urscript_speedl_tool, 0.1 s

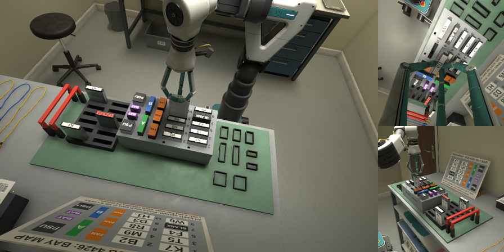R 15 507 443, 1 100 -1, -17 -1 -98, 7, tips 0 -17 199, 4 5 197, -5 5 197. Base. Camera 1538, 8 83 55, 100 -10 0

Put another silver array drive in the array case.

speedl(in_tool([-0.006, -0.007, 0.035, 0.00, 0.00, 0.00]), a=5)
rq_move(217)
set_thumb([0.000, 0.000, 0.000])
set_index([0.000, 0.000, 0.000])
set_middle([0.000, 0.000, 0.000])
set_base([0.000, 0.000, 0.00])
